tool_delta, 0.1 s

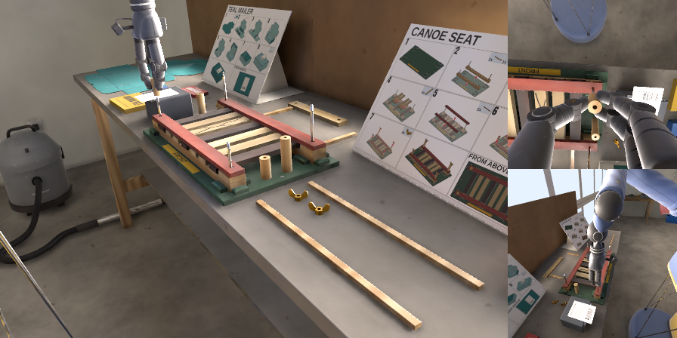R -278 273 1138, 0 100 0, -50 0 86, 8, tips 0 -16 176, 15 15 178, -15 14 177. Base. Camera 1244, -3 43 90, 100 8 0

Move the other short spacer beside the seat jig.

R476504485500500500492t500508497i500494498m500495498 B500500500
